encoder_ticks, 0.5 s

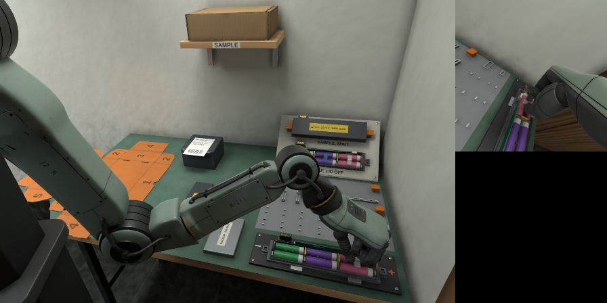R joints 88 14 101 -18 -78 26, 53 -596 48, -2 -7 -100, -44 -90 7, 0, tips 19 43 149, 21 69 151, 8 54 76, -13 52 68. Torso joints 628. Base. Camera -344 -315 578, 86 -4 -51, -9 -99 -6
3052,2210,3195,1846,1162,2343,0,19,43,149,21,69,151,8,54,76,-13,52,68,628,0,0,2048

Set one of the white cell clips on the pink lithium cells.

3052,2210,3195,1847,1162,2343,3,19,40,149,21,72,151,8,53,76,-13,51,68,628,0,0,2048
